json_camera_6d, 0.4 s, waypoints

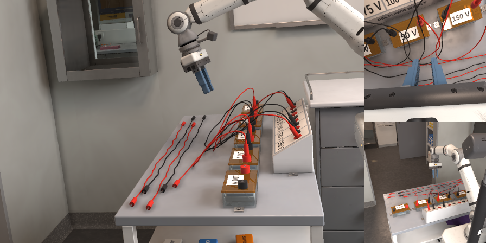R 81 -103 1595, 40 91 9, -40 26 -88, 22. Camera 516, -9 -97 -25
{"arm": {"position": [0.081, -0.103, 1.595], "rotation": [0.826, -0.315, -0.468, -0.399, 0.261, -0.879], "gripper": 0.022}}

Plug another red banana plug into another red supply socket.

{"arm": {"position": [0.042, -0.074, 1.512], "rotation": [0.534, -0.390, -0.750, -0.733, 0.227, -0.641], "gripper": 0.022}}
